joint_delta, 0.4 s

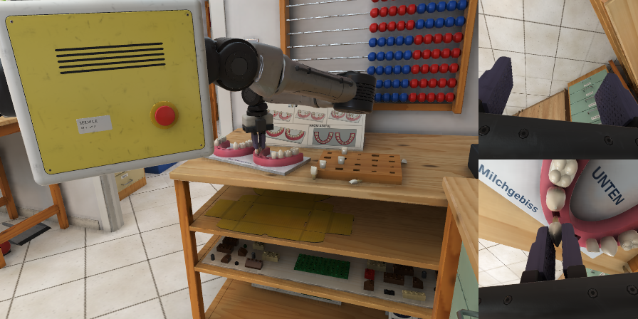R joints 4 74 -14 122 71 -90 -137, 360 -431 863, -1 0 -100, -14 -99 0, 12. L joints 108 20 -86 102 109 -96 84, 448 15 1140, 0 0 -100, 0 -100 0, 94. Torso joints 296. Base. Camera -673 18 1196, 89 -32 -32, -36 -93 -6

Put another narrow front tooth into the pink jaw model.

R495491490492485509501495
